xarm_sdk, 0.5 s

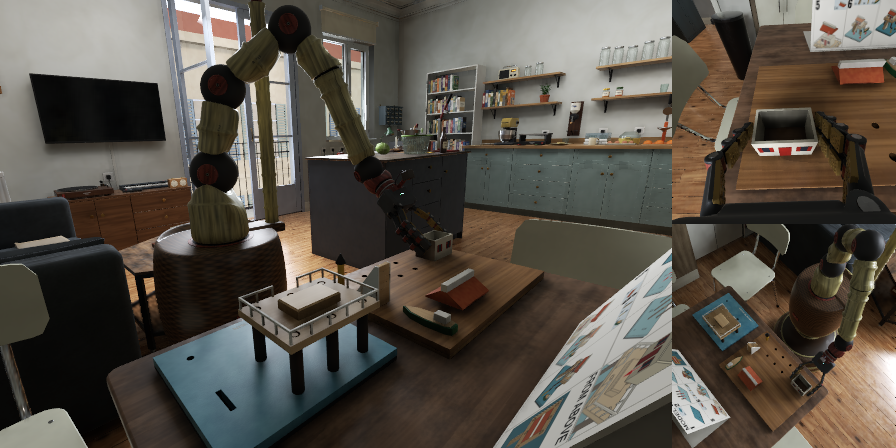R 483 397 801, 79 10 -60, 13 -99 0, 96. Camera 1006 -272 1062, -79 56 -25, 58 81 -3
arm.set_servo_cartesian([483.2, 397.3, 801.2, -180.0, -52.8, 7.3])
arm.set_gripper_position(620)

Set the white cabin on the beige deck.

arm.set_servo_cartesian([483.1, 397.6, 801.3, -180.0, -52.8, 7.3])
arm.set_gripper_position(491)
